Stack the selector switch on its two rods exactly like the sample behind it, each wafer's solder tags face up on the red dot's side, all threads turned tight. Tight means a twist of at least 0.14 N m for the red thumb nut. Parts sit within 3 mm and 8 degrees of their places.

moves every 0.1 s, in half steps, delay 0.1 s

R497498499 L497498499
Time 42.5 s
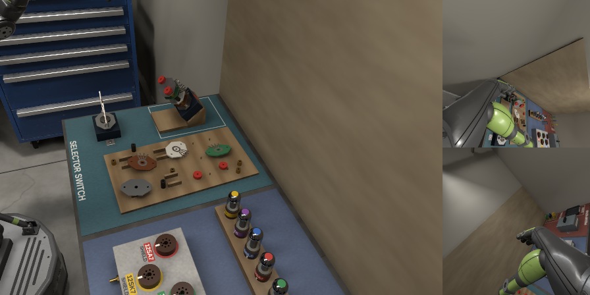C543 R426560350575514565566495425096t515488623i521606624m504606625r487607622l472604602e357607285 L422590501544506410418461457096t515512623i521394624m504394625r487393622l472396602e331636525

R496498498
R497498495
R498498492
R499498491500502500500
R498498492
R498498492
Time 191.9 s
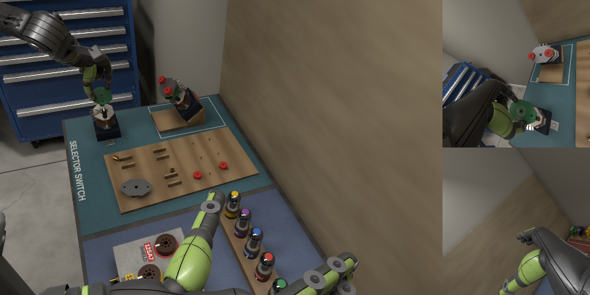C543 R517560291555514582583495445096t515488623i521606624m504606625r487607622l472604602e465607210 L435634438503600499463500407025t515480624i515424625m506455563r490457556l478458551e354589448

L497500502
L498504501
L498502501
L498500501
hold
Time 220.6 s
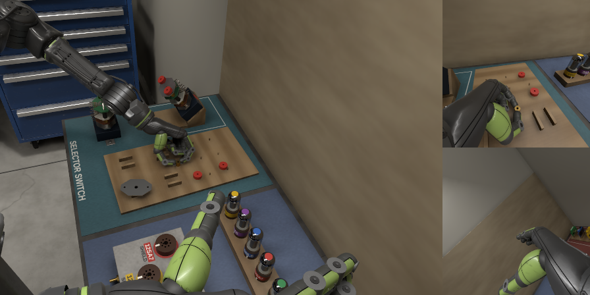C543 R517560291555514582583495445096t515488623i521606624m504606625r487607622l472604602e465607210 L487667407525579444409500459001t518466606i519444608m507456567r490458560l479460554e388598449

Lt500495498m500500498r500499498l500499498
Li501505497m500500497r500499497
Lt500496498i501504498m500500498r500500499
Lt500499499i500501499m500500501r500501501l500500501
Lt501501500i500499500m500500502
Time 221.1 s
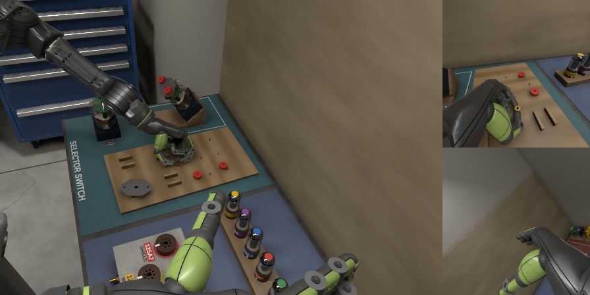C543 R517560291555514582583495445096t515488623i521606624m504606625r487607622l472604602e465607210 L487668407525579444409500459001t518466606i519444608m507456564r490458558l478459552e388598449

Lt500504500i499497500
Lt500506500i499495500
Lt499509501i499489500m500501504r500500502l500501502
Lt499504500i499492500m500500506
Lm500500506r500501503l501503505
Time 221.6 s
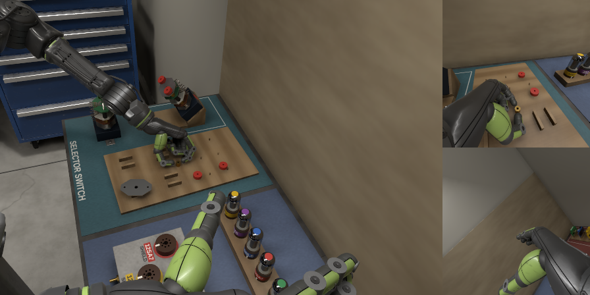C543 R517560291555514582583495445096t515488623i521606624m504606625r487607622l472604602e465607210 L487668407525579444409500459013t517474607i518435608m507456568r490459560l479460554e388598449

Lm500500504r499501504l501502506
Lr499501504l500501505
Lm500500502r500500505l500499505
Lr500500504l499498504
Lr500500501l500498504
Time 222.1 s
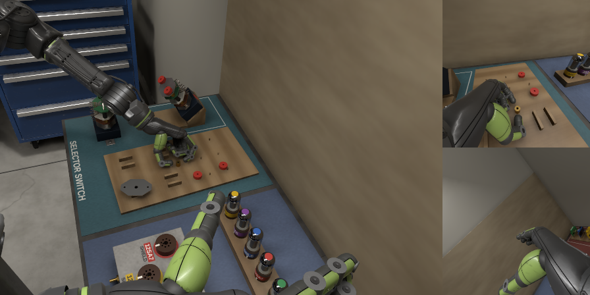C543 R517560291555514582583495445096t515488623i521606624m504606625r487607622l472604602e465607210 L487667407525579445409500459014t517474606i517433608m507456574r490460566l479462561e388598449

hold
L498502501
L498500501l499499501
L498494501
L498488501
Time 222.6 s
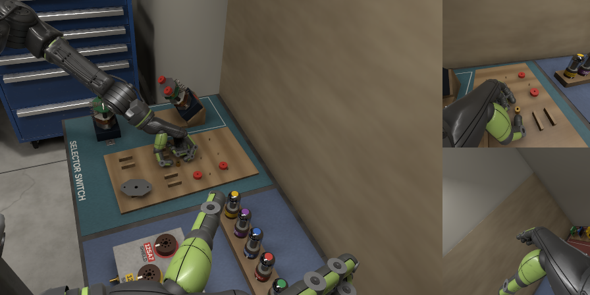C543 R517560291555514582583495445096t515488623i521606624m504606625r487607622l472604602e465607210 L487667407525579444409500459014t517474606i517433608m507456574r490460567l478460563e388598449

L497478499l500500498
L497470499l501501497
L497468499
L497468499
L497472499l500500499
